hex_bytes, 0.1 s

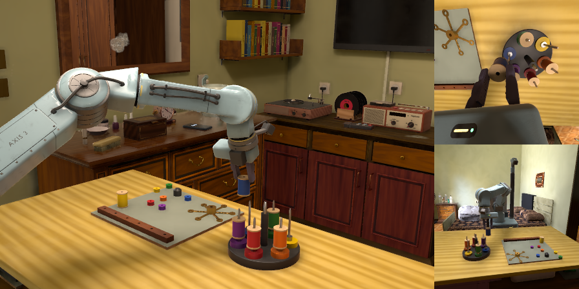R 82 352 1077, 20 94 27, 84 -2 -54, 30. Base. Camera 527, 0 25 97, 100 -1 0

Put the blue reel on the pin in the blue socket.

7F9835812800800800AA2800800800
